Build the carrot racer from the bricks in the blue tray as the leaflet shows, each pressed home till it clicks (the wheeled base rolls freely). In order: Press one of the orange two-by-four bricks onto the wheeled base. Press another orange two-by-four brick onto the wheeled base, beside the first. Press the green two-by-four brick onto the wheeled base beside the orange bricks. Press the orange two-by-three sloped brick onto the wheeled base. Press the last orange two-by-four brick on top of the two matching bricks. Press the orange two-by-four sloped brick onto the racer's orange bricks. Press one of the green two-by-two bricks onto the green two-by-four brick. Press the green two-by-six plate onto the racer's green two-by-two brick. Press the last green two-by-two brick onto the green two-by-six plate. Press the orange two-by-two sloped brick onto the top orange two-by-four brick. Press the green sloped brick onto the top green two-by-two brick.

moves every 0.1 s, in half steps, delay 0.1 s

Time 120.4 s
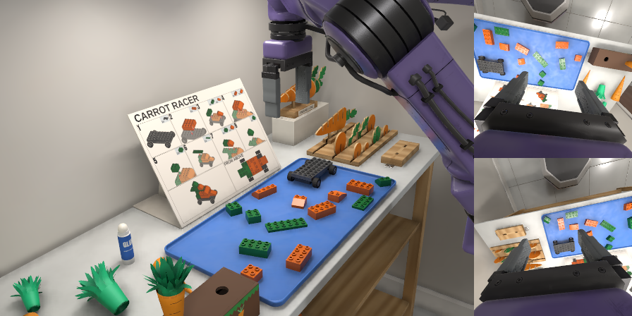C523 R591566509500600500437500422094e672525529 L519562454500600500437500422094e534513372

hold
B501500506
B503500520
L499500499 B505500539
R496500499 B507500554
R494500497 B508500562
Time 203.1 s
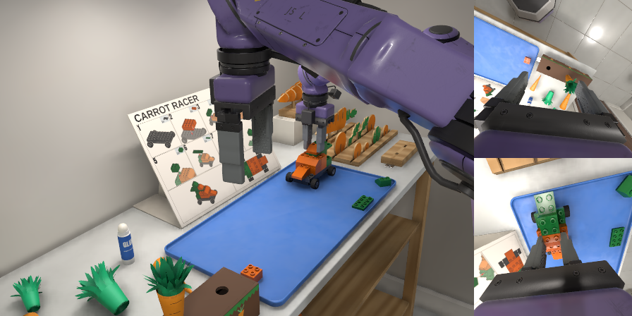C523 R545618538500600501578501438030e628552548 L498561390500600500460500409094e545527324

R501510502
R501502502
hold
R501500502500500500513
hold
hold
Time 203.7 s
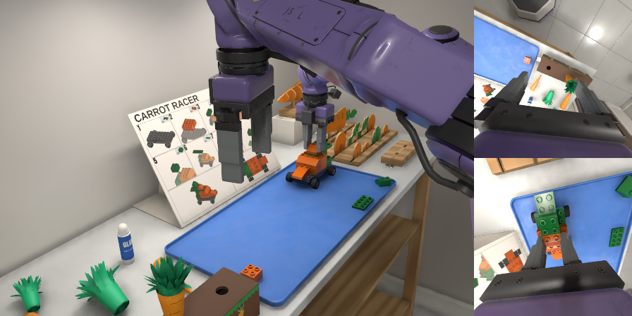C523 R546618539500600500578500438043e628552548 L498561391500600500460500409094e545527325

R500498500
R502494499
R502474499
R503454498500502500500
R515452494500514500500
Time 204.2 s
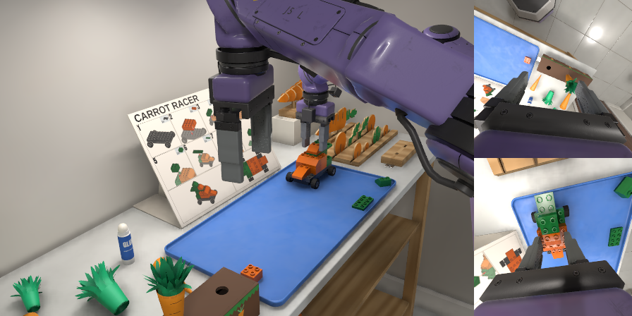C523 R546615538500600500578500438043e629551548 L498561391500600500460500409094e545527325

R530464488500528500503
R550486483500550500500
R565502476499568498500
R575514473499584498500e567522508
R580522470497596499500
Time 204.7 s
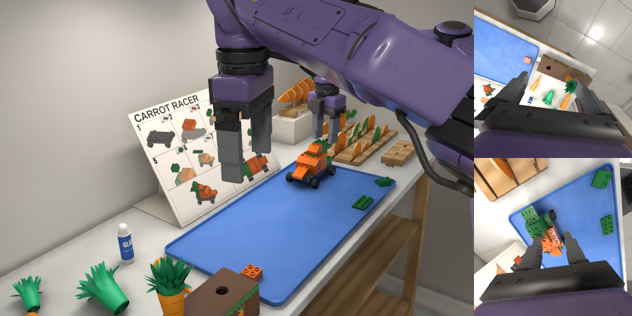C523 R556611535500600500550500413046e639550549 L498561391500600500460500409094e545527325

R583526471500602500500
R583530471500604500500
R582532469500604500500
R580536470499604498500
R577538470499604498500
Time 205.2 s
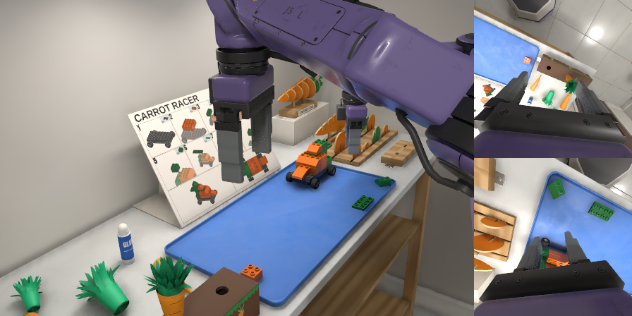C523 R573617529499600500477500403046e655561549 L498561391500600500460500409094e545527324

R574540472499604498500
R566538474500604500500
R557538479500602500500
R547534482500596500500
R539532487499588498500
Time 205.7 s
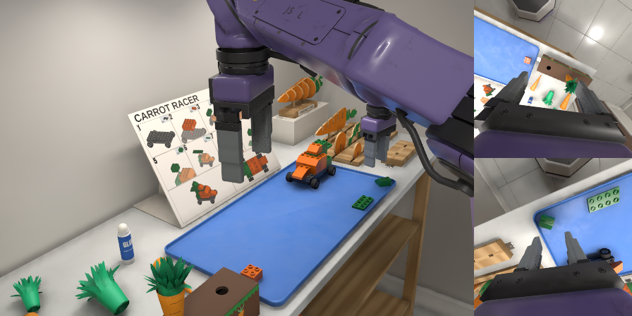C523 R587626523499600500416500445046e668576544 L498561391500600500460500409094e545527324

R527528491499572498500
R518524494500554500500
R509516495500532500500
R503508498500516500500
hold
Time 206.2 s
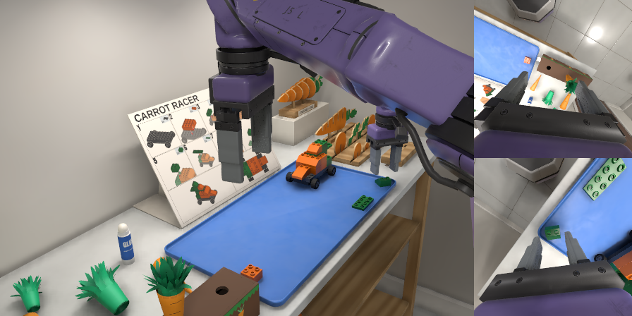C523 R591630522500600500402500480046e672580542 L498561391500600500460500409094e545527324

hold
hold
R500514500
R500530500500500500494
R500538500
R500534500
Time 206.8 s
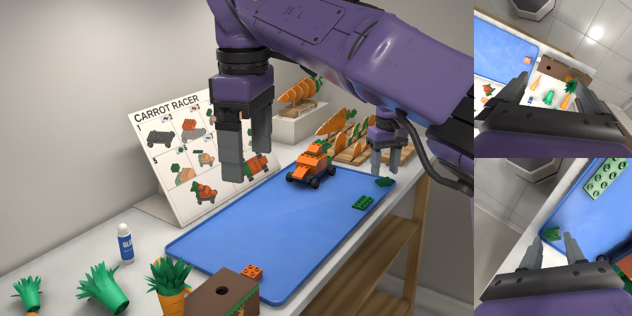C523 R591633522500600500402500480040e672580542 L498561391500600500460500409094e545527324

R500522500
R500510500500500500460
hold
hold
hold
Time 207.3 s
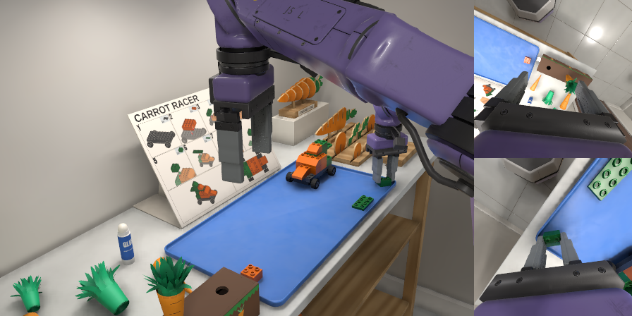C523 R591637522500600500402500480030e672580542 L498561391500600500460500409094e545527324

R500498500
R500478500
R498456501500498500500
R491444505500486500500
R481446511500470500500
R465450520500450500500
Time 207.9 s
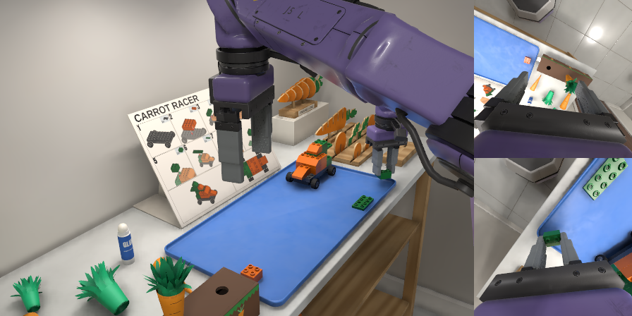C523 R590629523500600500404500474030e671578542 L498561391500600500460500409094e545527324

R453452527500432500500
R443452533500416500500
R438452536500404500500
R434454538500400500500
R431456540500396500500
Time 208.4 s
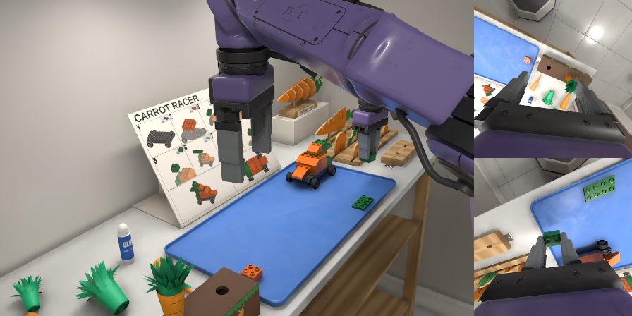C523 R578619529501600500436500423030e660565548 L498561391500600500460500409094e545527324

R429458541501396502500
R428460539501396502500
R428464539501396502500
R431468540500396500500e441466502
R436474537500396500500
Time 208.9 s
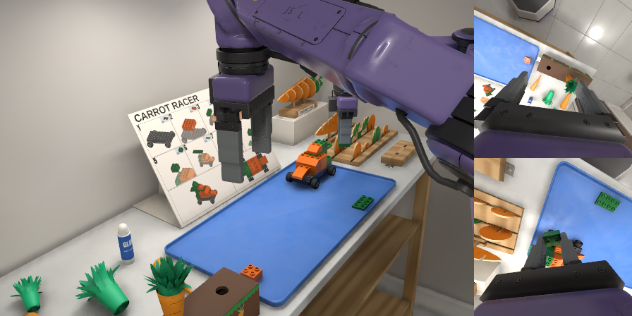C523 R563610538500600500507500400030e646553549 L498561391500600500460500409094e545527324

R441480534500396500500
R450488529501402502500
R457494525499412503500
R469502518501428502500
R479508512500444500500
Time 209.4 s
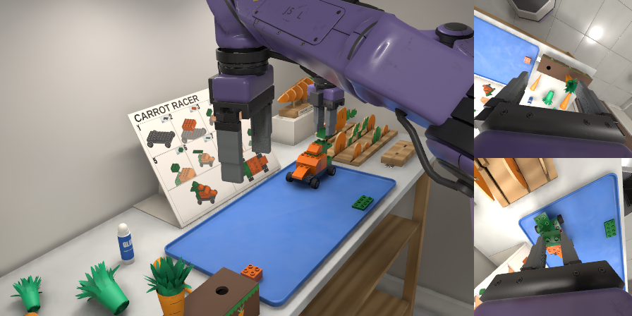C523 R552608544500600500572500430030e636550549 L498561391500600500460500409094e545527324

R490512506500466500500
R495512503
hold
hold
hold
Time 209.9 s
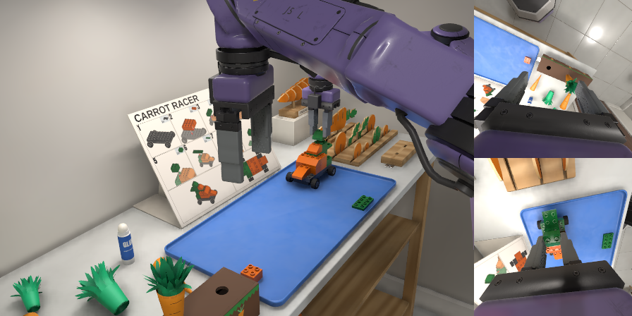C523 R550610545500600500579500438030e634551549 L498562391500600500460500409094e545527324

R503502501
R504506502
R504510502
R501514502
R500516500
R500518500
R500518500
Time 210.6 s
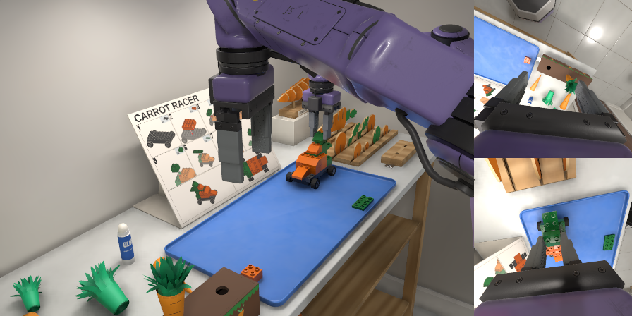C523 R551612545500600500579500438030e635552549 L498561391500600500460500409094e545527325

R502524499
R501522502
R503520501
hold
hold
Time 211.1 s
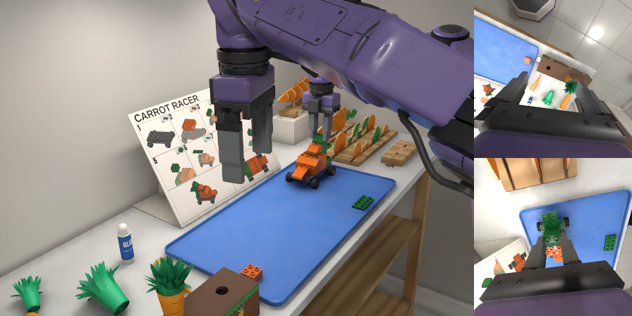C523 R551613545499600500579501438030e634552549 L498561390500600500460500409094e545527324

hold
R504510502
R504502502499500498513e501508502
R503500501
R500494500
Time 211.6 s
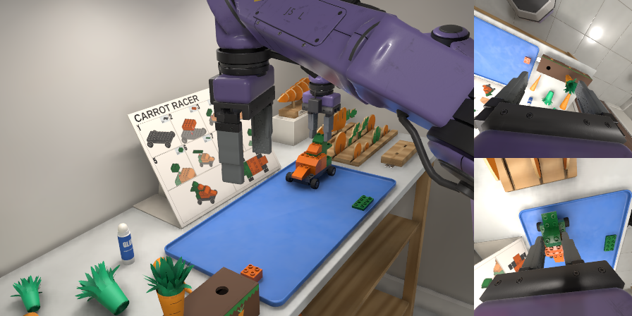C523 R551614545500600500579500438043e635553549 L498562391500600500460500409094e545527325

hold
R500494500
R500480500
R501462502
R505444504
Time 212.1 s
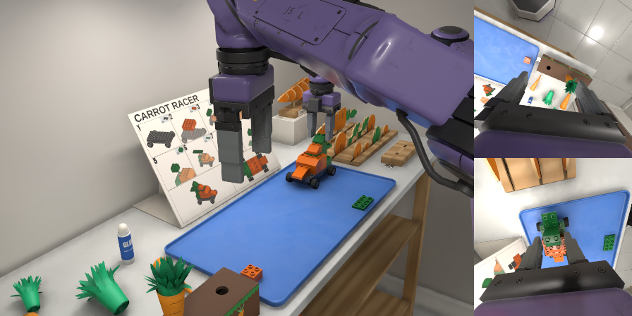C523 R551611545500600500579500438043e635552549 L498561391500600500460500409094e545527325

R512432505500500500540
R526428513500500500540
R537428520500500500535
R544436525
R544448525
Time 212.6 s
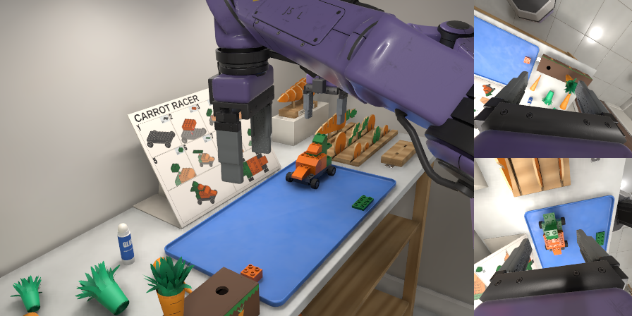C523 R555597548500600500579500438090e640549548 L498562391500600500460500409094e545527325

R537460520
R527468515
hold
hold
R503498501
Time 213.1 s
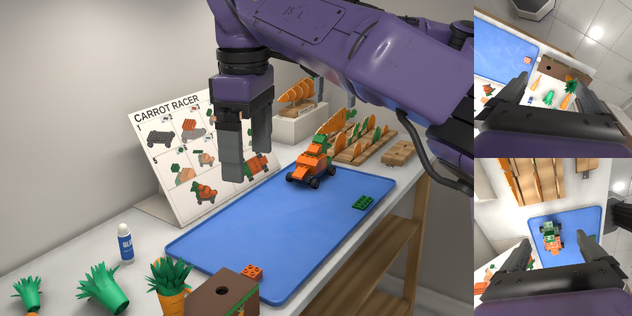C523 R562589551500600500579500439090e644549548 L498561391500600500460500409094e545527325

hold
hold
R500500500
hold
hold
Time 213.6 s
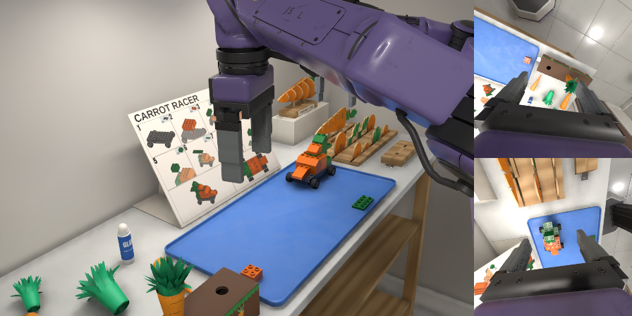C523 R562589551500600500579500439090e644549548 L498561391500600500460500409094e545527325

hold
hold
hold
hold
hold
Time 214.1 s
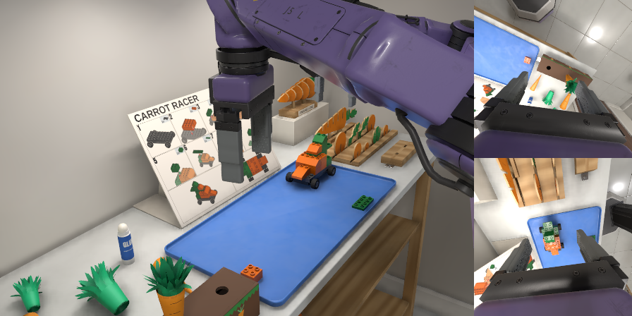C523 R562589551500600500579500439090e644549548 L498561391500600500460500409094e545527324

done
